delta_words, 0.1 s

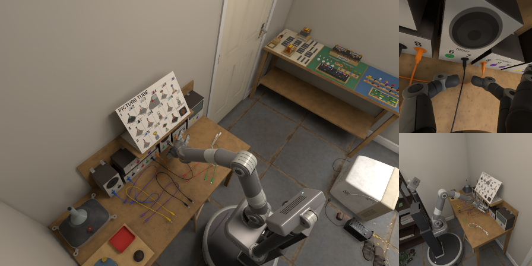R -84 1371 876, -32 70 64, 60 -37 71, 23, tips 0 -24 157, 30 125 157, 0 22 160, -30 123 158. Camera 1460, 6 81 59, 100 -7 0

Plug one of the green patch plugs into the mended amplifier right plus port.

R right 1 up 1 near 2 tipaway 0 open 1t500500500i500500500m500500500r500501499
